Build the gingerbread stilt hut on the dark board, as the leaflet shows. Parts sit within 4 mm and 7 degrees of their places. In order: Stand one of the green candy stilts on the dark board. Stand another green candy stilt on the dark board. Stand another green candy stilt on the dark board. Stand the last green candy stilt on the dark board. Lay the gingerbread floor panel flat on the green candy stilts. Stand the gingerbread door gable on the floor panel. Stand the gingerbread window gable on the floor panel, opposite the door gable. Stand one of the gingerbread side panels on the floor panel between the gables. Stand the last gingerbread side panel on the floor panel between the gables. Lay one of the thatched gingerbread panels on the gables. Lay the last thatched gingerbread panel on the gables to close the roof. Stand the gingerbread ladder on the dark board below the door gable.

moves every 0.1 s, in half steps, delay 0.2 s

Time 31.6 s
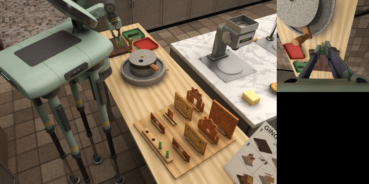C543 R454704601508599506408510462013e369680578

R439540586498498505500e490516497
R442546583498498505500e493512498
R443556580498498505500e495500493
R445562573498498507500e498506501
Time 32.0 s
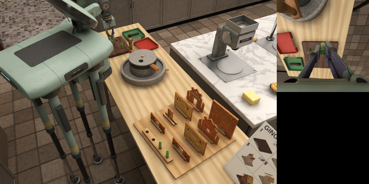C543 R441711620505600503408506460013e365682575

R452568564498500505500
R462572551498500505500
R475568535
R487562522
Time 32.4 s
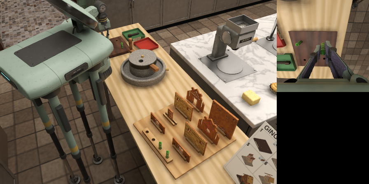C543 R429724635502600500409502459013e364685575

R497550510
R501534504
R500518500
hold
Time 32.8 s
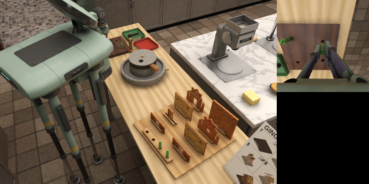C543 R425737640500600500409500459013e363692576

R502500499
hold
hold
hold
